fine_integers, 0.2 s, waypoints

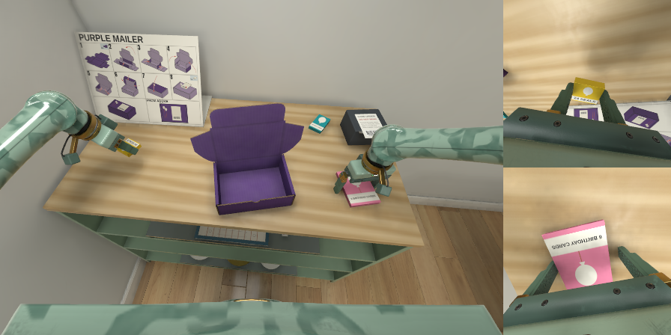R 462 -322 812, 1 0 -100, -14 99 0, 109. L 548 376 902, 32 -19 -93, 51 86 0, 48. Base. Head 0 55. Camera 126 0 1400, 57 0 -82, 0 -100 0
46181,-32191,81215,-2193,31260,-11,10942,54818,37634,90187,7269,26773,-1455,4823,0,0,0,16,9615

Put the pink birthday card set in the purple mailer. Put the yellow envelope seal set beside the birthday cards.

46120,-32186,81169,-2179,31254,-38,8542,54822,37622,90180,7269,26772,-1456,4258,1,-5,-2,18,9615
